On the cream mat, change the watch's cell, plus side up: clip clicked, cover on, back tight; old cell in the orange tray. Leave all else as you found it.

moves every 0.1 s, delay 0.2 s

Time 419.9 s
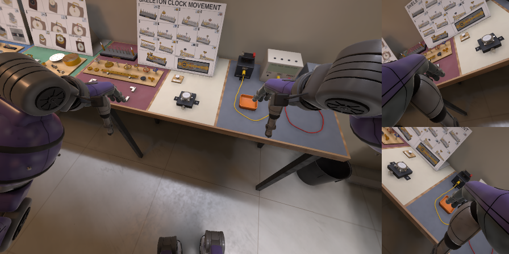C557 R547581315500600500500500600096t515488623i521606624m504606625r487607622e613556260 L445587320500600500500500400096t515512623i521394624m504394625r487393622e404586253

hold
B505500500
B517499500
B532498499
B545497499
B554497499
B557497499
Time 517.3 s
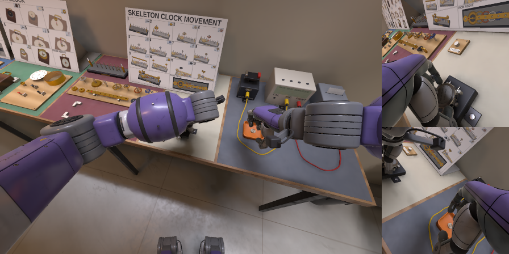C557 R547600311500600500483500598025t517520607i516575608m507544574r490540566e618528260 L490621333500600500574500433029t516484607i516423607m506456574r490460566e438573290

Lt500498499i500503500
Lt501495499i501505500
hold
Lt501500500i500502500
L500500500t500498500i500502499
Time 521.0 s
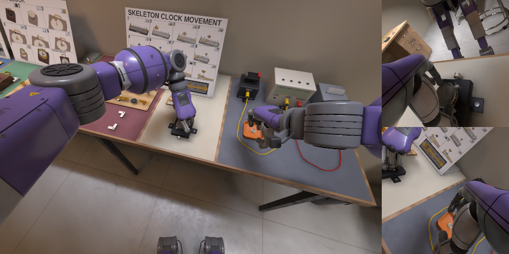C557 R547600310500600500483500598025t517520607i516575608m507544574r490540566e619528260 L491621334501600500470501595025t517481607i517427607m506455563r490457556e448551302

L499500499501532502500e517500499
hold
L499501500500502501500
hold
hold
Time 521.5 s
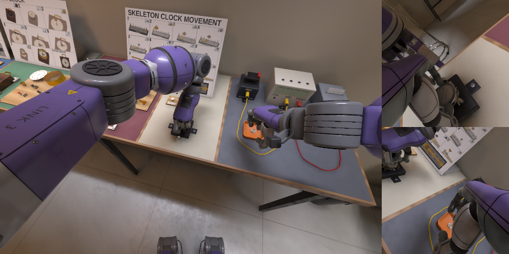C557 R547600311500600500483500598025t517520607i516575608m507544574r490540566e619528260 L491621333501600500535500594025t517481607i517427607m506455563r490457556e462550302

Lt499495498i501504499
L499500500501498500500t500498500i500502500
L499499500501491500500t500501500i500499500
L499498501500481501500t499501500
L499498501500466500500t499502501i500498500
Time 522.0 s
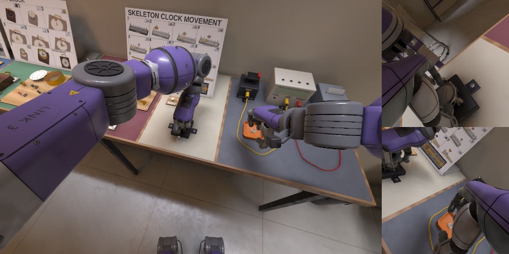C557 R547600311500600500483500598025t517520607i516575608m507544574r490540566e618528260 L491621333500600500533500595025t517481607i517427608m506455563r490457556e460550302

L499500501500453500500t500502501i499497500m500500501
L499500501500447500500t500501500m500501505r500502505e451505498
L500500501500446500500m500500506r500503506
L500499500500446499500t500500499i500499500m500500506r500502507
L499500500500446499500m500500506r500500505e440504485
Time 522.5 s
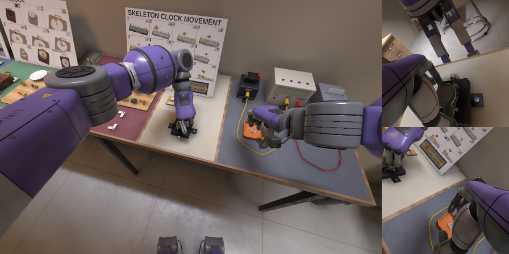C557 R547600311500600500482500598025t517520607i516575608m507544574r490540566e619528260 L491621334499600500469500595029t516483608i516423607m506456565r490458557e448552302

L498499501500447499500m500501505
L499499500500450499500r500500502
L500499500501458498500
L500500500501464499500e472493488
L500500500500468499500
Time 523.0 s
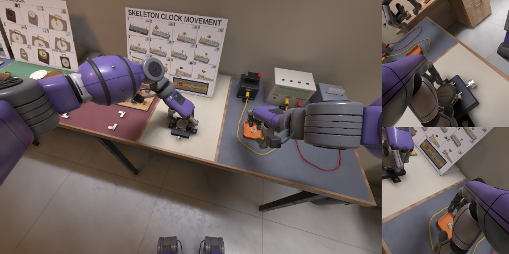C557 R547600311500600500482500598025t517520607i516575608m507544574r490540566e619528260 L491620334499600500403499522029t516483607i516423607m506457574r490460565e416553293

L500500499500470499500
L500500499500470499500
L500500499500471500500
L500500499500471500500
L500500500500471500500
